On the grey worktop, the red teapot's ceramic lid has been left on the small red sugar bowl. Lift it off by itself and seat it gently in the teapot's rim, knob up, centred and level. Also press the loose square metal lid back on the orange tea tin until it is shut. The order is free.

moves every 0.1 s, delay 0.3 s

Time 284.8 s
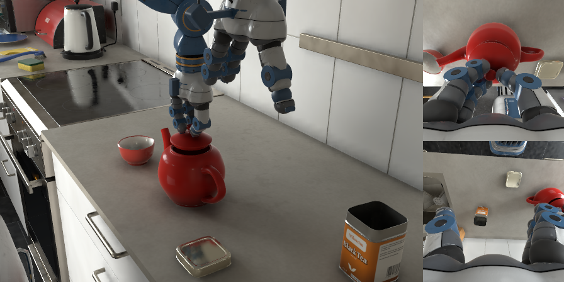C523 R510542404500600500447500585115t500428616i515570617m485570617e456476350 L488587479498600505553505415006t500515615i516486617m485487617e424496455

L499503500
L499504500
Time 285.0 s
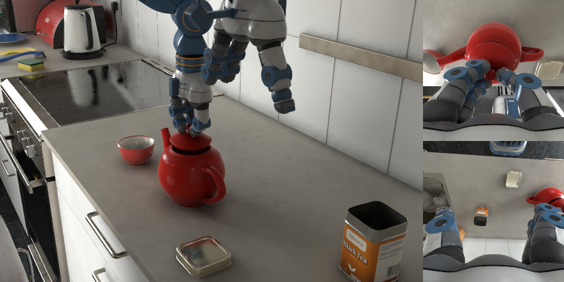C523 R510542404500600500447500585115t500428616i515570617m485570617e456476350 L488587479498600505553505415006t500515615i516486617m485487616e424495455

L499505500
L500505500
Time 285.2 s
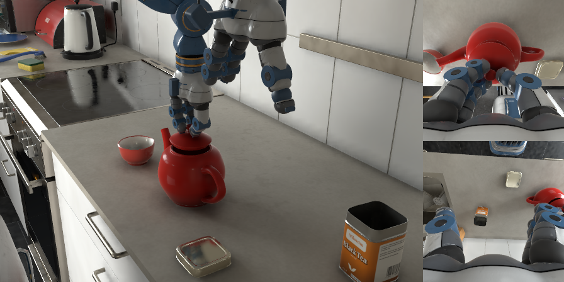C523 R510542404500600500447500585115t500428616i515570617m485570617e456476350 L488587479498600505553505415006t500515615i516486617m485487616e424495455

L500505499
L499504499
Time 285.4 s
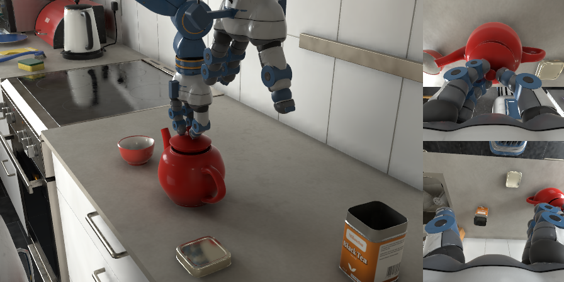C523 R510542404500600500447500585115t500428616i515570617m485570617e456476350 L487588479498600505553505415006t500515615i516486617m485487616e424496455

L499503500
hold
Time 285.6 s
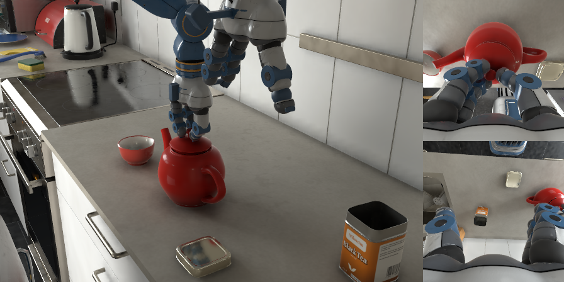C523 R510542404500600500447500585115t500428616i515570617m485570617e456476350 L488589479498600505553505415006t500515615i516486617m485487616e424496456

L500500500
hold
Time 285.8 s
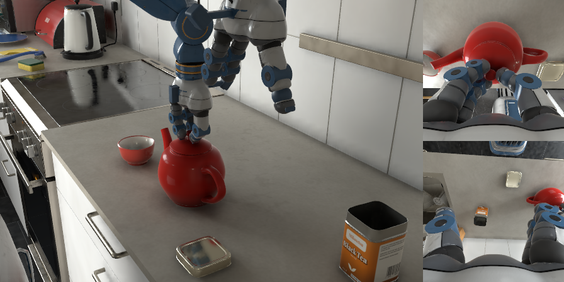C523 R510542404500600500447500585115t500428616i515570617m485570617e456476350 L487590479498600505553505415006t500515615i516486617m485487616e425497456

hold
Lt500497498i496504498m502502499
L500500499500499499500t500499500i499501500m501501500
Lt500501500i500499500m500499500
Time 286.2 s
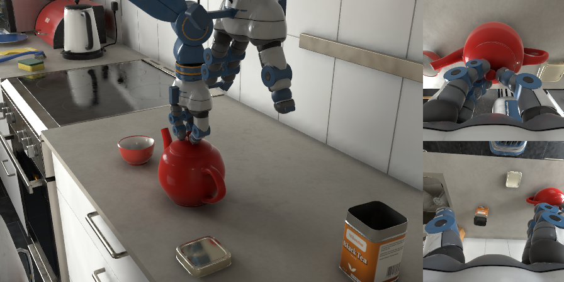C523 R510542404500600500447500585115t500428616i515570617m485570617e456476350 L487591479498600505553505415006t500515615i516486617m485487616e425497456

L499499500500499500500t500502500i500498500m501498500
L499500500500498501500t500502500i499498500m501498500
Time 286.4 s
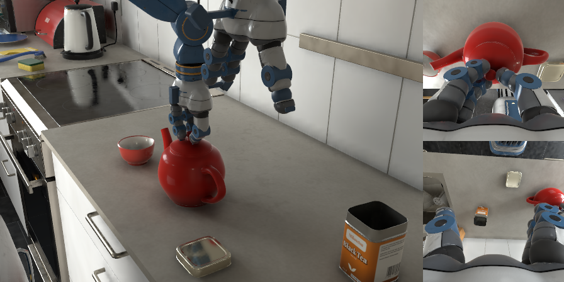C523 R510542404500600500447500585115t500428616i515570617m485570617e456476350 L487591479499600505553505416006t500515615i516486617m484487617e425497456

L500499500t500503500i499497500m501497500
L500494500t500507500i498493500m501493500
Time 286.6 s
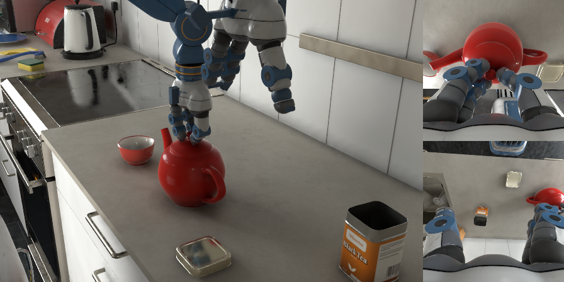C523 R510542404500600500447500585115t500428616i515570617m485570617e456476350 L488591479499600505554505416007t500515615i517485618m484486617e425497456

L499487500t500512500i498486499m501485500
L499476499t500516501i498483500m501479500
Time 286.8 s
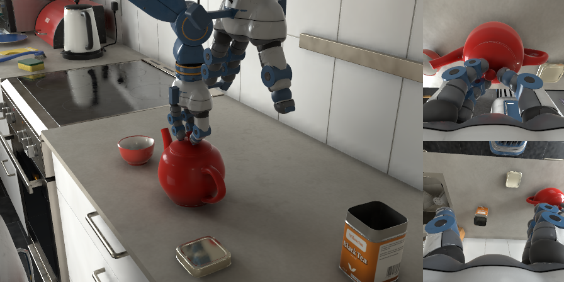C523 R510542404500600500447500585115t500428616i515570617m485570617e456476350 L487591479498600505555505417010t500517615i517484617m484485617e425497456

L497468500t500519500i499481500m500480500
L490464503499500499500t500520500i500481500m500481500
